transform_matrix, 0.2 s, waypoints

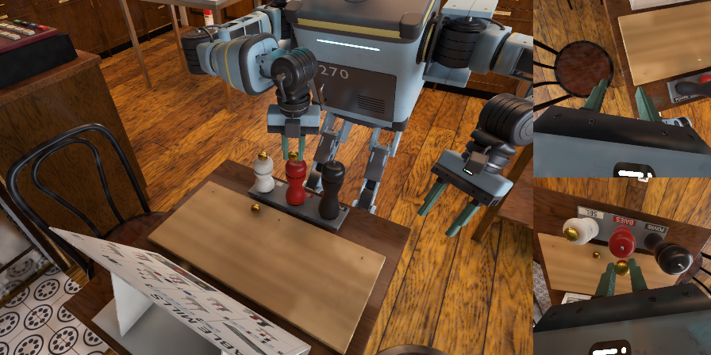R 466 6 953, 0 0 -100, -42 91 0, 24. L 503 337 946, 43 -21 -88, -43 -90 0, 50. Base. Camera 1007 301 1430, -61 -43 -66, -54 84 -5
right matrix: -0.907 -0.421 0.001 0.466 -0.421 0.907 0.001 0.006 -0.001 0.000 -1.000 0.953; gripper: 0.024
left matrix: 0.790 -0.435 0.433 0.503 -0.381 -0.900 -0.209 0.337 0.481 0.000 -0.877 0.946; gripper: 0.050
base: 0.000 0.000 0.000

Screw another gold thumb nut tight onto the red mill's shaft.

right matrix: -0.677 -0.736 0.001 0.456 -0.736 0.677 0.001 0.004 -0.001 0.000 -1.000 0.957; gripper: 0.001
left matrix: 0.790 -0.435 0.432 0.503 -0.381 -0.901 -0.209 0.337 0.480 0.000 -0.877 0.946
